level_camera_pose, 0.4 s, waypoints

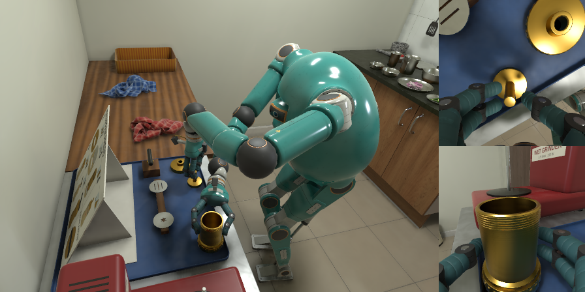R 20 680 519, -8 16 -98, -100 -1 8, 60, tips 0 -41 146, 12 36 147, -12 36 146. L -42 677 760, 2 100 1, 37 -1 93, 22, tips 0 20 145, 12 -20 146, -12 -19 146. Camera 737, 4 59 80, 100 -7 0
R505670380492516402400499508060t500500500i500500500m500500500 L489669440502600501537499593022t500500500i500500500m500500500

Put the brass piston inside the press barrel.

R505670380492516402400499508042t500528493i500476495m500477495 L490670440502600501537499593025t500502501i500499500m500499500
